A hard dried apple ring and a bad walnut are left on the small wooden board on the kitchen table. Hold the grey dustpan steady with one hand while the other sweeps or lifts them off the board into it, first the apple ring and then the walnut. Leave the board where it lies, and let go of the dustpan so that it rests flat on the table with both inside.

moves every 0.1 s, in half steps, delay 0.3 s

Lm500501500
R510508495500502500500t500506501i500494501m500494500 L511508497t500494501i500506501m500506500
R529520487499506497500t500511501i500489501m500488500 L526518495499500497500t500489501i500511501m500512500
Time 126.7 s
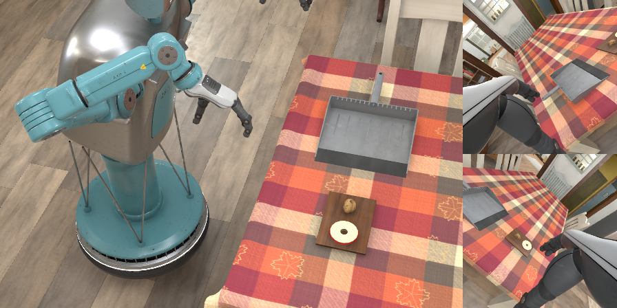C546 R479761526500600500596500471096t515488623i521606624m504606625e389734510 L519760638500600500404500530096t515512623i521394624m504394625e501737714

R552534478499512497500t500511501i500488501m500488500 L549534493t500489501i500512501m500512500
R569546472498518499500t500512500i500488500m500488500 L566544489499500497500t500488500i500512500m500512500
R579554467498520499500t500512500i500489500m500488500 L577554487t500491500i500507500m500507500
R586558464500522500500t500512500i500489500m500488500 L583556484t500489501i500506501m500503500
R587558462501522498500t500513500i500489500m500488500 L585558485t500498500i500501500m500502500e522530488
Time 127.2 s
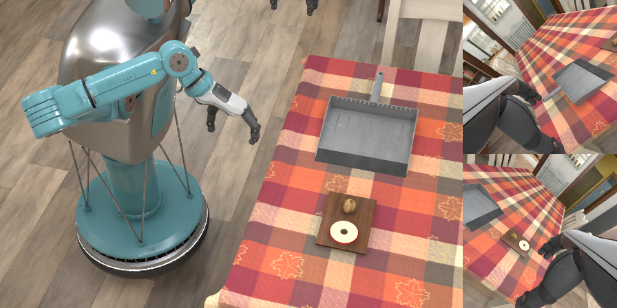C546 R486766523501600500594499465080t515499624i521594626m504595625e393732510 L527765637501600500404501530080t515501624i521406626m504406625e503739714

R590560462499522497500t500511500i500489500m500488500e589494504 L587558486t500497500i500502500e521528485
R589558464499522497500t500510500i500488500m500488500e594510497 L587558486t501484498i500510499m500506499e523530482
R590560462499522497500t500509500i500494500m500495500e596528489 L586560483t500499500i500500499m500503500e524532477
R590558462499522497500t500502500i500495500m500495500e597544488 L585560485t500495500i500504500m500504500
R590560462498522499500t500503500e596554489 L585558485t499508500i500497500m500501500
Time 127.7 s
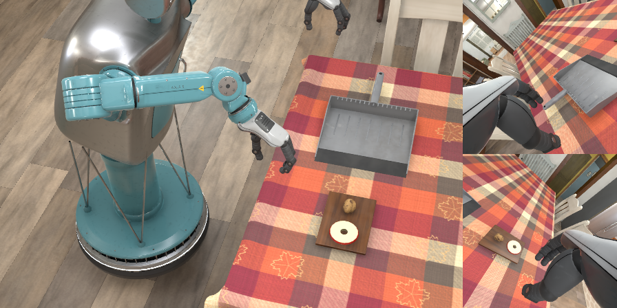C546 R508781514500600499585499448044t515517624i521576626m504576625e413726513 L548780633501600500404501530064t515492625i521414626m504412625e509747711

R589558464498522499500i500496499m500498499e596562494 L587558486
R589558464499522497500t501511498i500492498m500496499e590568500 L587556486
R583556465499520497500t500502500i500499500m500499500e586572506 L579554486t500502500
R578552466499518497500i500502501m500500501e582566516 L572550486
R566544470499516497500e567554521 L561540489
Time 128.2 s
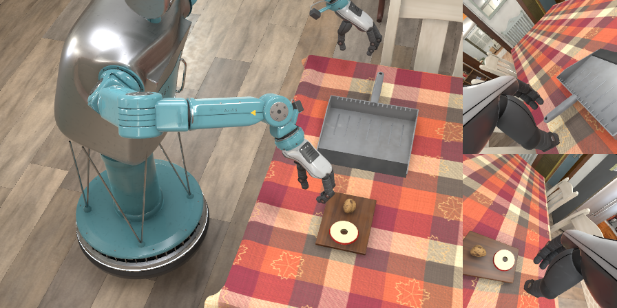C546 R531796504500600499573499432031t515523624i521568625m504570625e438737511 L570795629501600500404501530059t515490624i521416625m504416625e515756703

R554532477499514497500i500502500m500501500 L549530490
R536522485498510499500e536546513 L532522494
L515508495
R499502494
hold
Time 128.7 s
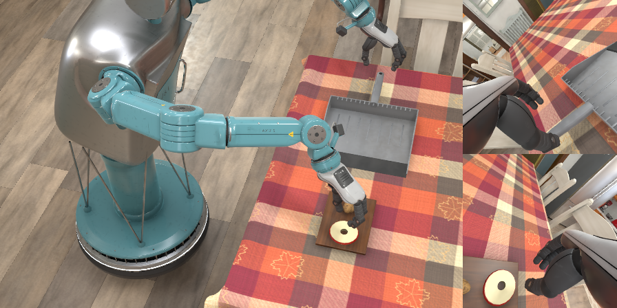C546 R549808497500600499563499422029t515525624i521569625m504569625e458752515 L587806626501600500404501530060t515491624i521416625m504416625e519763693

R502502501 L502502501
hold
hold
hold
R499498502 L500498500
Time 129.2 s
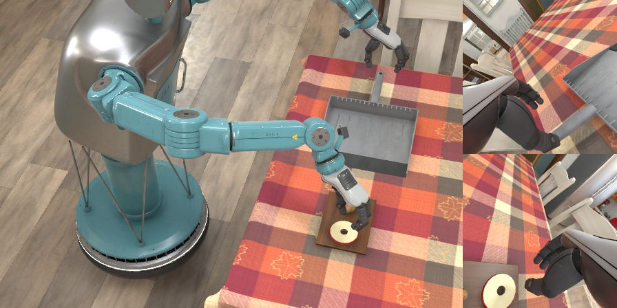C546 R549808496501600499562498421029t515525624i521569625m504569625e460756515 L588807626502600500404502530060t515491624i521416625m504416625e520764692

R499498502
hold
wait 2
R498498499
R497494493
R492484486498502499500
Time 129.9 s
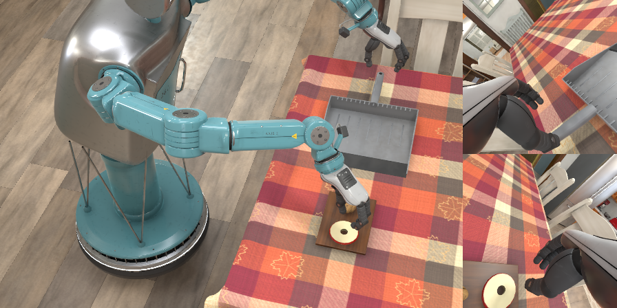C546 R549808496501600498562498421029t515525624i521569625m504569625e460756515 L588806626502600499404502530060t515491624i521416625m504416625e520764692

R486472477495504497500
R478460467492506497500
R473450457492506497500
R465442450490508496500e469466490
R455434444490510496500e458460488
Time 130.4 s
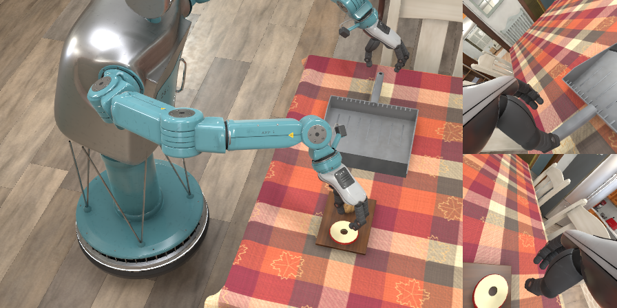C546 R547804493502600496560496420029t515525624i521569625m504569625e458755514 L588806626502600499404502530060t515491624i521416625m504416625e520764692

R444424439489512495500e453460485
R434422433489514495500e445464482
R425422432489516495500e438466482
R415424433492518495500e432466484
R405426433493518496500e425472484
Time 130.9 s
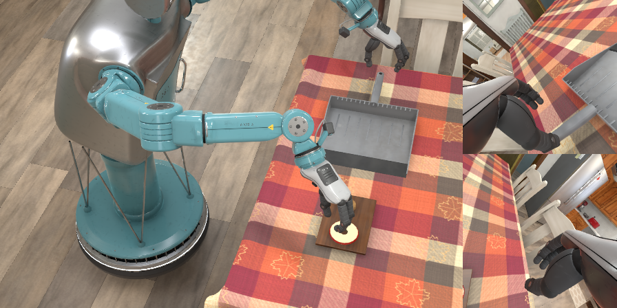C546 R536787478505599487553486416029t515525624i521569625m504569625e448746511 L588806626502600499404502530060t515491624i521416625m504416625e520764692

R397432435496518495500e421478483
R392442439497518493500e414486484
R387452443499520494500e412492485
R385466450501518494500e412502485
R389480459506516494500e414512486
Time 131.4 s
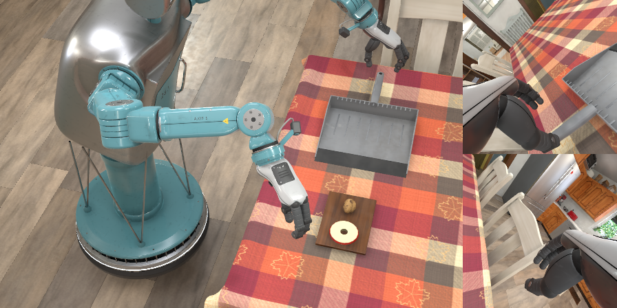C546 R512768461508598480538479410029t515525624i521569625m504569625e429739506 L588806626502600499404502530060t515491624i521416625m504416625e520764692

R394494469509514494500e419522487
R405506478510512492500e423532487
R418518489511508493500e432540488
R431526497514504492500e442548487
R447532505514502492500e451552488
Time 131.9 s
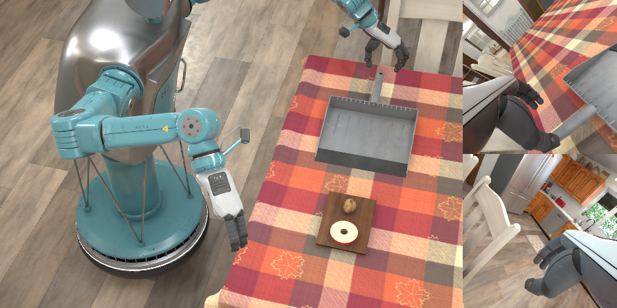C546 R483762450512598482524480405029t515525624i521569625m504569625e406741502 L588806626502600499404502530060t515491624i521416625m504416625e520764692

R463536514514498492500e462556488
R478536524514494492500e475560487
R494534532513490494500e484558488
R507530538511488493500e495550490
R517526544510486492500
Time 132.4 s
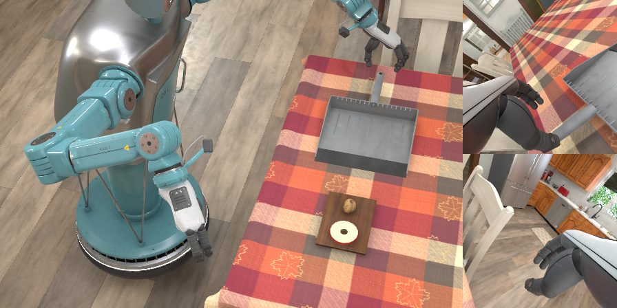C546 R469770452519598494521490403029t515525624i521569625m504569625e391754499 L588806626502600499404502530060t515491624i521416625m504416625e520764692

R527520547507482493500
R532510551504482493500e519542488
R534502554503480492500e529538487
R537498554501480494500e531538489
R535494553500480496500e532528490
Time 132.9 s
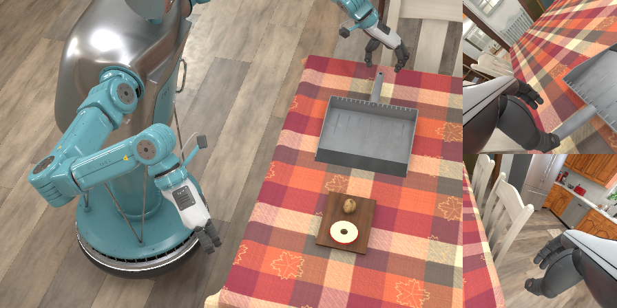C546 R473776463526596505533495406029t515525624i521569625m504569625e390768496 L588807626502600499404502530060t515491624i521416625m504416625e520764692

R533488553499482494500e533516492
R530486550496484495500e529514495
R529486544496484495500e531512496
R524484541496486495500e528508496
R518484535495488497500e523504498
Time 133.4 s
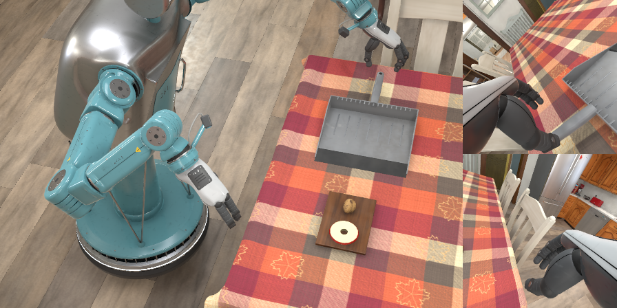C546 R482774477530595509548493413029t515525624i521569625m504569625e398776494 L588806626502600500404502530060t515491624i521416625m504416625e519764692

R515488528497490498500e520502498
R512490522497492498500e517500499
R507494516
R504496509
R501498503501498498500
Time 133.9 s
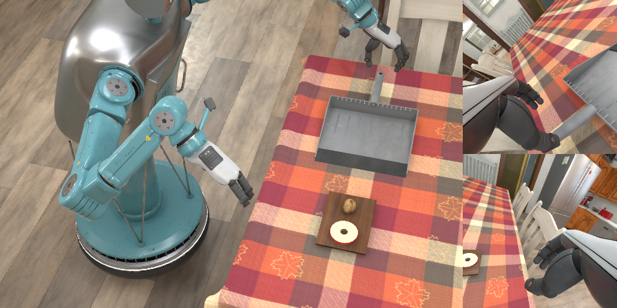C546 R488771486532594509557488419029t515525624i521569625m504569625e405778493 L588806626502600499404502530060t515491624i521416625m504416625e520764692

hold
R500500500500500500500
hold
hold
R513508501500502504500
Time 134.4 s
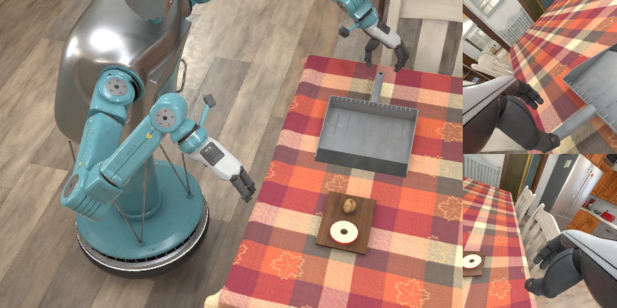C546 R489770488533594509559487420029t515525624i521569625m504569625e406778493 L588806626502600499404502530060t515491624i521416625m504416625e520764692

R529520506498504511500
R551532513496506514500
R567542518495506516500
R577548520495508516500
R583554521495508516500
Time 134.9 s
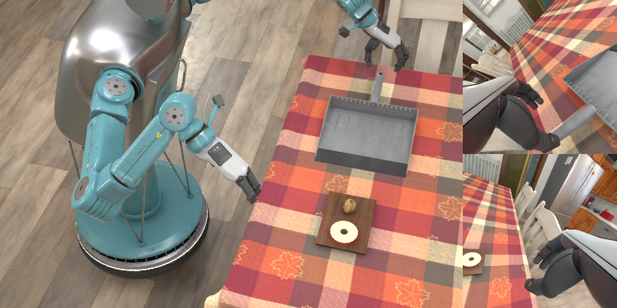C546 R492773489528596507558489419029t515525624i521569625m504569625e411780492 L588806626502600499404502530060t515491624i521416625m504416625e520764692

R585556522496510514500
R585554522496510514500
R583554521496510514500
R586556521496508514500
R586556521496508514500
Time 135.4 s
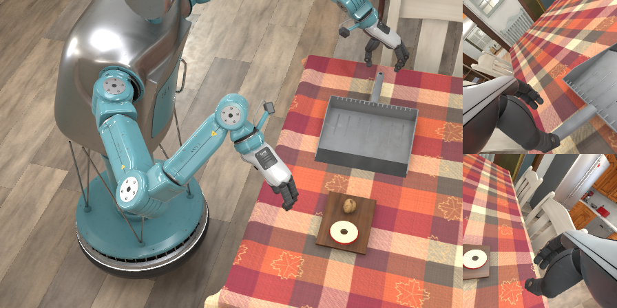C546 R513786494515599502552494415029t515525624i521569625m504569625e434784497 L588806626502600500404502530060t515491624i521416625m504416625e520764692

R584554520496508514500
R577550520496508510500
R569546517498506503500e551496543
R555538513500506500500
R546530510
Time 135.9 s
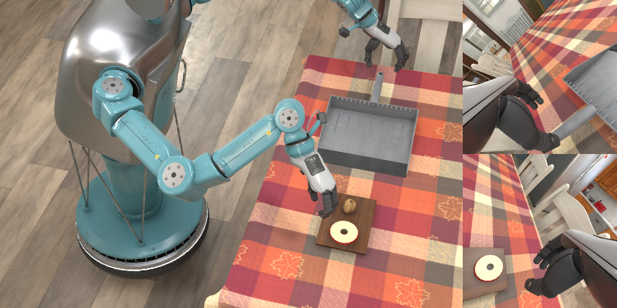C546 R534800499501600499546498411029t515525624i521569625m504569625e456786508 L588806626502600500404502530060t515491624i521416625m504416625e520764692

R529520506499502497500
R512510503
hold
hold
hold
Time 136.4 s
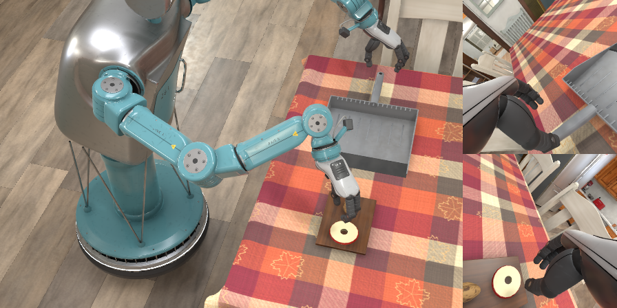C546 R546808502500600498543498410029t515525624i521569625m504569625e466785518 L588807626502600500404502530060t515491624i521416625m504416625e520764692

hold
hold
R501500498
hold
R501500498
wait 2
R516516505500504500500
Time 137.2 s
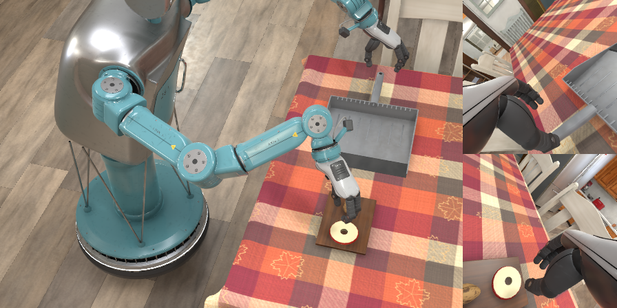C546 R546808502501600498543498410029t515525624i521569625m504569625e466786518 L588806626502600499404502530060t515491624i521416625m504416625e520764692

R534534510500508500500
R552552516500512500500
R556560516500514500500
R546562512500510500500
R531560507498506499500
R515552502
